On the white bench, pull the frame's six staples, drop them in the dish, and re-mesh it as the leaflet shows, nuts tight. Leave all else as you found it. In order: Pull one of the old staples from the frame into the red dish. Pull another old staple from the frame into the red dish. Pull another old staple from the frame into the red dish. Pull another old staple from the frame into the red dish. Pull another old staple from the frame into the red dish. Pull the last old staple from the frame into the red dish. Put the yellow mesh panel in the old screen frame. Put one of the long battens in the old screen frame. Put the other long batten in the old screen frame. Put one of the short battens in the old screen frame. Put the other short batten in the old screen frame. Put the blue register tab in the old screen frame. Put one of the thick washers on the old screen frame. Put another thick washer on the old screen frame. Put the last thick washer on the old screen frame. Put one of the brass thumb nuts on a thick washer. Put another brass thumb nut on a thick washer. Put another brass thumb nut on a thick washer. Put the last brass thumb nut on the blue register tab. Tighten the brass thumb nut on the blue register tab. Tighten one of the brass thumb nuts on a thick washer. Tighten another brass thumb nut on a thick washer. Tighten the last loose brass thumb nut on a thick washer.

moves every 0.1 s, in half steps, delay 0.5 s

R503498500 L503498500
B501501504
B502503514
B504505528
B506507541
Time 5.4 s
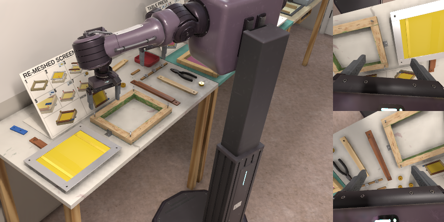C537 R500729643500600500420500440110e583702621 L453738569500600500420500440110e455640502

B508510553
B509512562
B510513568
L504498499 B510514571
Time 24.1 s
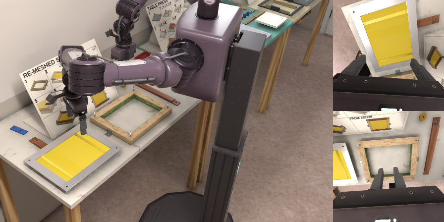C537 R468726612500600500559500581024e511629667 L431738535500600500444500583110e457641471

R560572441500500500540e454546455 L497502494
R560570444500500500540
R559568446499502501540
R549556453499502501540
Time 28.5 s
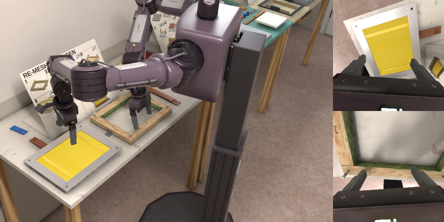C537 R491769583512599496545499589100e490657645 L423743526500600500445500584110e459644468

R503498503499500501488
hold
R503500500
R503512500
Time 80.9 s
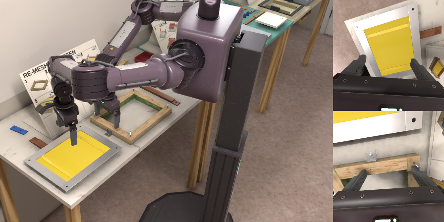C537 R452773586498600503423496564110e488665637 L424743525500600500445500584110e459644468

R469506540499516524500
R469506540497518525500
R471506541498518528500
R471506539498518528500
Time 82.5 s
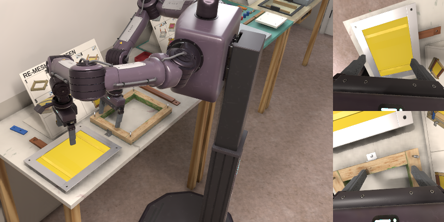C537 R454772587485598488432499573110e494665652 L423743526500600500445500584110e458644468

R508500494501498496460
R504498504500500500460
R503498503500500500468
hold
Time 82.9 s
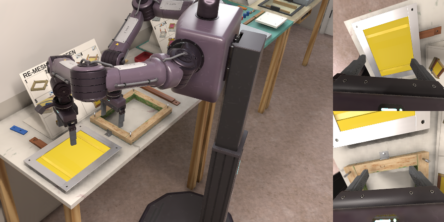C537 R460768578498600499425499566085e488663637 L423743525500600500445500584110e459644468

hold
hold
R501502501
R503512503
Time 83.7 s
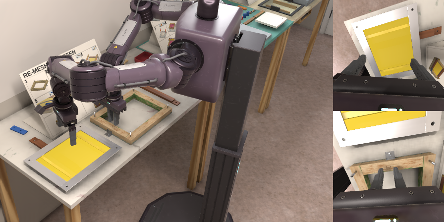C537 R461768576500600500424500565024e488663636 L423743526500600500445500584110e459644468

hold
R504500501
R504500501499500501476
hold
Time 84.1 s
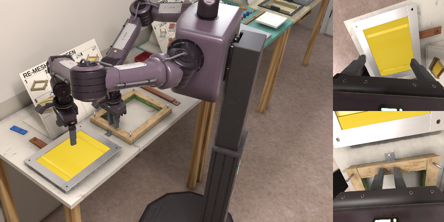C537 R461773577500600500424500565024e488666634 L423743526500600500445500584110e459644468

hold
hold
hold
hold
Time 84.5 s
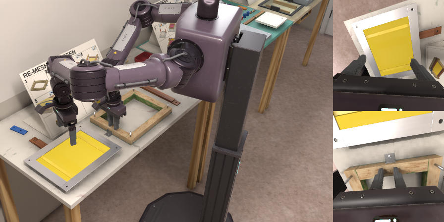C537 R461774577500600500424500565024e488667634 L423743526500600500445500584110e459644468

hold
R501496501
R501492501
R501486501
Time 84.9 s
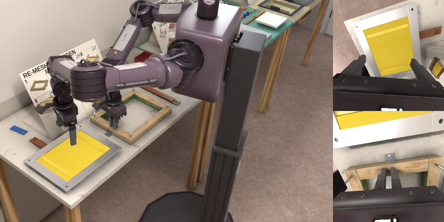C537 R461774576500600500424500565010e488667635 L423743526500600500445500584110e459644468

R503484503
R504476501
R503466503
R506460517
R512460539
R518474571
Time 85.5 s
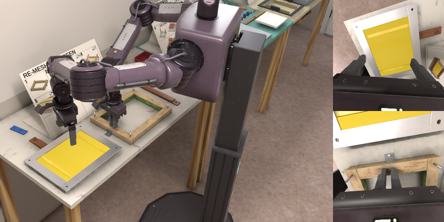C537 R461772577500600500424500565010e488665635 L423743526500600500445500584110e459644468

R522492597e528476572
R525500609e536478577
R525498609e546484579
R525498606
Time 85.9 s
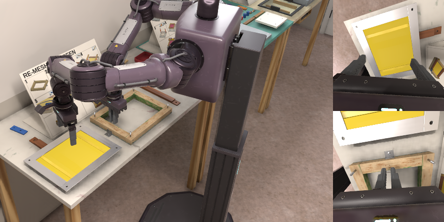C537 R461765579500600500424500565010e489660641 L423743526500600500445500584110e459644468

R527500607
R527500607
R524498607
R525500606e570498554
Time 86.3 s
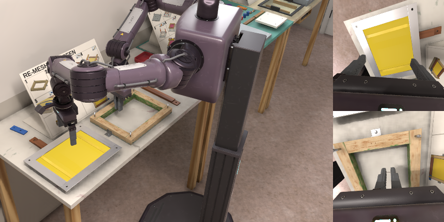C537 R466763601499600500424500565010e498655659 L423743526500600500445500584110e459643468

R524500607e574508550
R525498609e573506543 Le496498507
R525498606e573510537
R525500606e567510529
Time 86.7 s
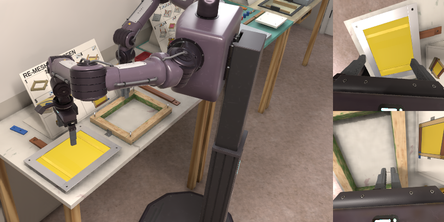C537 R471763624500600499424500565010e513652674 L423743526500600500445500584110e459643468

R527502607
R524498607e554506516
R524498607503500500500e550512515
R525500606
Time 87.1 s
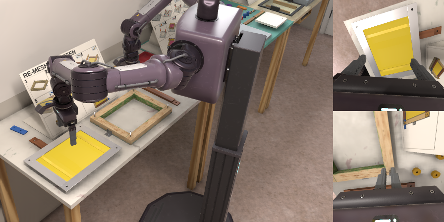C537 R476762648500600499424500565010e531653685 L423743526500600500445500584110e459643468

R524498604
R524498604
R524498604
R524498604
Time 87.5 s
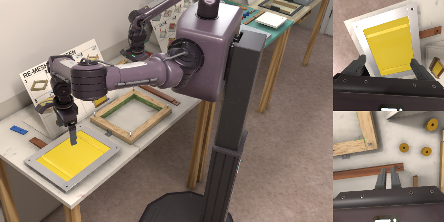C537 R481763672500600500424500565010e545655689 L423743526500600500445500584110e459643468

R524498607
R524502604
R524506602
R521518587
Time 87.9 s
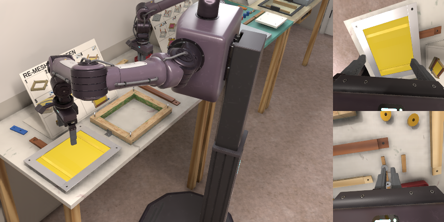C537 R487763696500600500424500565010e551656690 L423743526500600500445500584110e459643468

R515530565
R507542535
R504544510
R503528500
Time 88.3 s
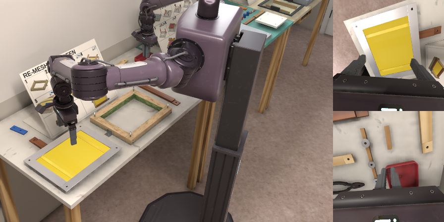C537 R492763720500600500424500565010e549657690 L423743526500600500445500584110e459643468

R503508497
hold
hold
hold
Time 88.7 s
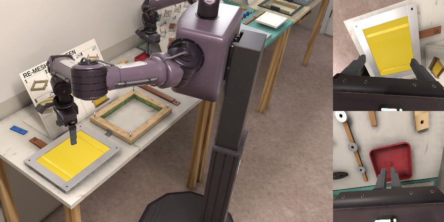C537 R494771733500600500424500565010e542663688 L423743526500600500445500584110e459643468

hold
R500496497
hold
R501496496
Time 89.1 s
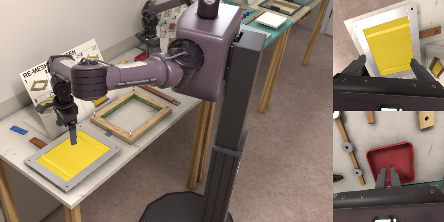C537 R494774733500600500424500565010e541664688 L424743526500600500445500584110e459643468

hold
hold
hold
R501498499500500500512
hold
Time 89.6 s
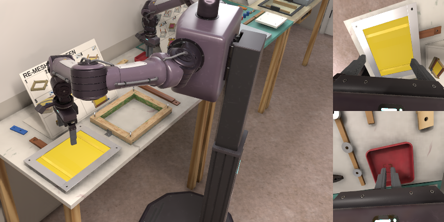C537 R494774733500600500424500565010e541664688 L423743526500600500445500584110e459643468

hold
hold
hold
hold
R501480493
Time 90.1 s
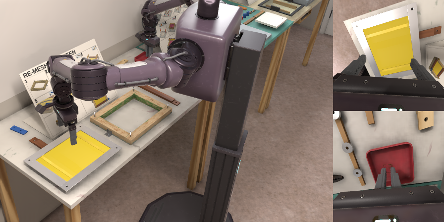C537 R494774733500600500424500565010e541664688 L423743526500600500445500584110e459643468

R503450489
R502436466500502500540e533458510
R502446429500504500540
R502464404500504500540
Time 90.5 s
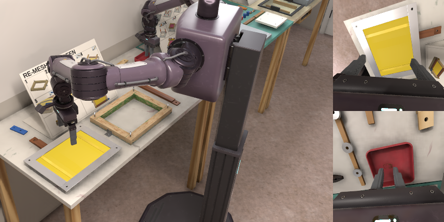C537 R494774733500600500424500565022e541664688 L423743526500600500445500584110e459643468

R502484392500504500540
R500496388500504500540
R500498388499504499540
R500498388497506500540
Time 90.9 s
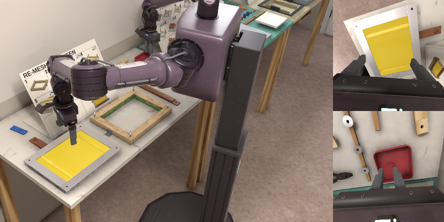C537 R494763725500600500425499566022e550656690 L423743526500600500445500584110e459644468

R502498387499506501540
R503498388500504500529e486498500
R503498388499504499500e472496500
R500498388499504499500e463500500
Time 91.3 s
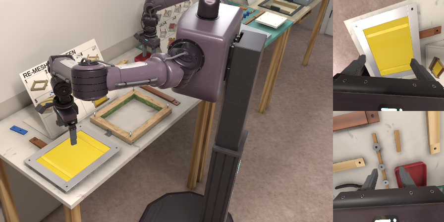C537 R494761701500600501427499568067e558655691 L423743526500600500445500584110e459644468

R500500388500504500500e453504496
R502498390500504500500e445502496
R502498390499506501500e441504492
R502498401e438504487
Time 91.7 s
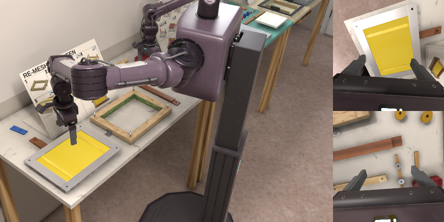C537 R494761676500600500430499571110e557655691 L424743526500600500445500584110e458643468

R502498421499502499500e442506488
R502498449499502499500e459504491
R501500479e482502496
hold
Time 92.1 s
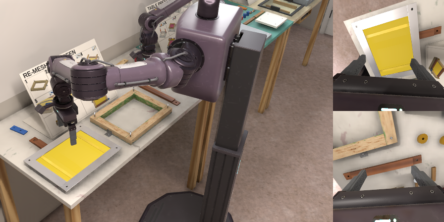C537 R494761651499600501432499574110e546656689 L423743526500600500445500584110e459643468

hold
hold
R503498500
R501502499
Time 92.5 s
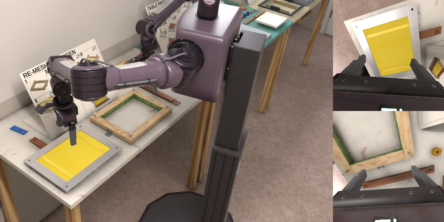C537 R493761639500600500433500575110e538657687 L423743526500600500445500584110e459644468

R500520500501492501500
R500538500503486503500
R499542499503484503500
R499540499501486501500
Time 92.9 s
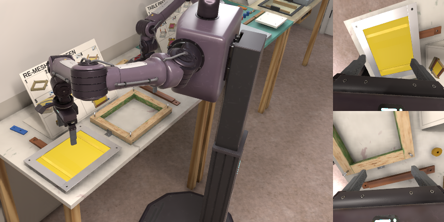C537 R494761639500600500433500575110e538657687 L423743526500600500445500584110e459643468

R501534499501492501500
R501528501
R496516507501498504500
R486506514503500506500
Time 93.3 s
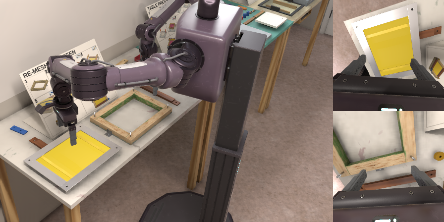C537 R493768639499600501427498569110e535660686 L423743526500600500445500584110e459643468

R479504521507502507500
R475506526509500508500
R469506531510502513500
R466506537
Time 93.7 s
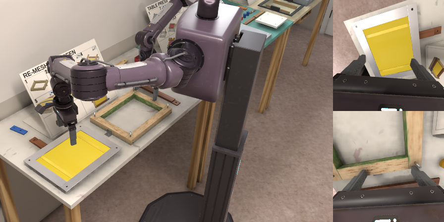C537 R493774639498600502424497565110e534663686 L423743526500600500445500584110e459643468

R466506537507506515500
R468506539507508518500
R468506539503510523500
R469504540500512525500
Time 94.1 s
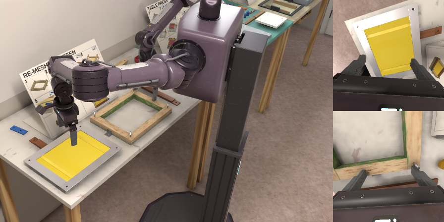C537 R492773640497600503424496565110e533663685 L424743525500600500445500584110e458643468

R469504540499514527500
R469504540499514527500
R471504539499514527500
R472504534500512525500
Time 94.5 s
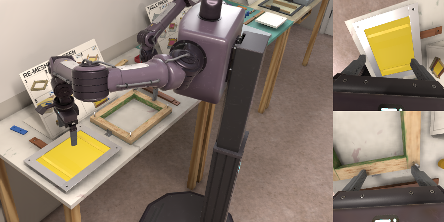C537 R492773640494600498425497567110e538662687 L424743525500600500445500584110e458643469

R479504527502510518500
R486506517503508511500e520510500
R497504506504506504500e510508501
R507500496504506501500
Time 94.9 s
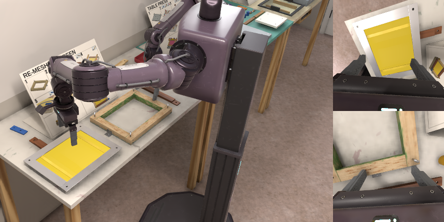C537 R493773641485598489430497571110e550662690 L424743525500600500445500584110e458643469

R507490493507502499500
R508480491508500494460
R515474479511498489460
R525472463517494483460
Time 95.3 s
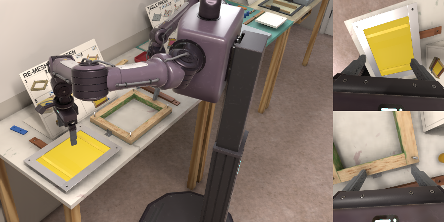C537 R494773641482597485432499573110e554663690 L423743526500600500445500584110e458644469

R528480457517494480500
R526492459514494483460
R517498474507496490460
R508498491503498497460
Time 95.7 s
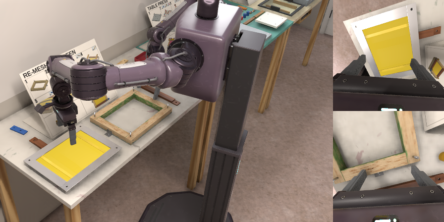C537 R495770638488599490432499573110e550663690 L423743526500600500445500584110e458644468

R506500500500500500473
R504500501500500500481
hold
R500502500
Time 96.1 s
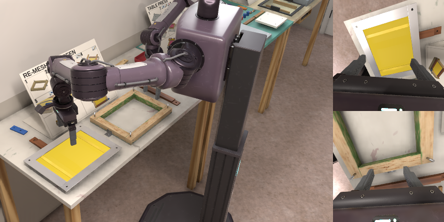C537 R500767630500600500429500570057e535663686 L423743526500600500445500584110e459644468

R500512500
R503524500
R503528500
R503524500
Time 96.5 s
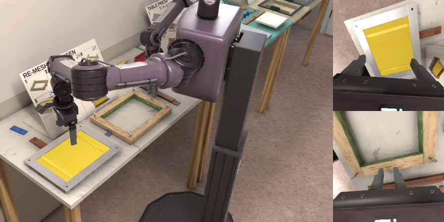C537 R501767630500600500429500570024e535663686 L424743526500600500445500584110e459643468

R503514500
hold
hold
R501498499500500500476
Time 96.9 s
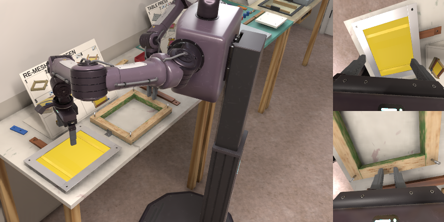C537 R500772630500600501429500570024e534666685 L423743526500600500445500584110e459644468

R501500499
hold
hold
hold
hold
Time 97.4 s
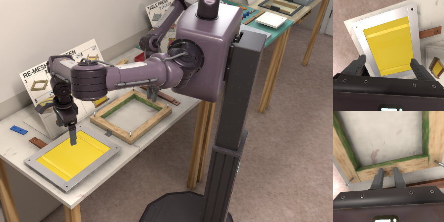C537 R500774630500600500429500570024e534667685 L423743526500600500445500584110e459644468

hold
hold
hold
R501496501
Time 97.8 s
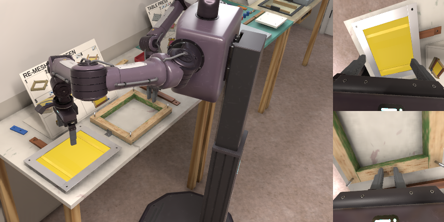C537 R500774630500600500429500570023e533667685 L423743526500600500445500584110e459644468

R501490501
R501486501
R503482500
R504476499
R501466501
R499462516
